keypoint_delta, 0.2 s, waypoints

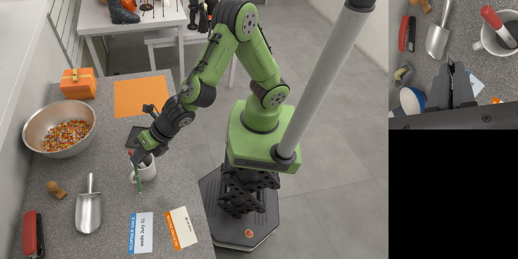R -169 634 401, -60 78 -14, 55 54 64, 8. Camera 834, 0 78 63, 100 0 0

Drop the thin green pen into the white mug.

R489485503496502526488493525
